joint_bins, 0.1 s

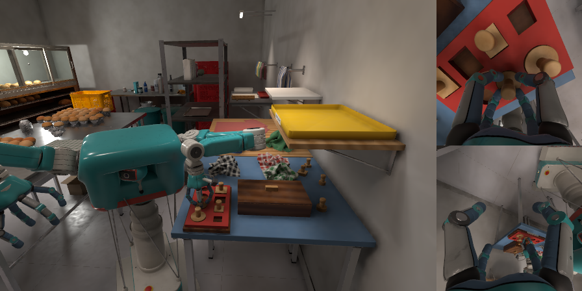R joints 130 76 -100 89 -42 80 81, 497 -239 210, 7 42 -91, -72 65 24, 100, tips 0 -57 123, 56 0 123, 0 56 123, -56 0 123. L joints 95 65 -63 130 -80 96 67, 376 198 47, 9 7 -99, 94 -33 6, 32, tips 0 23 123, 23 0 123, 0 -23 123, -23 0 123. Torso joints 245. Base. Camera 1055 -24 567, -85 37 -38, 41 91 -2

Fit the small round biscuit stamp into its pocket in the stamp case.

128 128 128 128 128 128 128 202 128 128 128 128 128 128 128 128 128 128 128 128 130 128 129 127 131 129 128 66 128 128 128 128 128 128 128 128 128 128 128 128 128 128 128 128
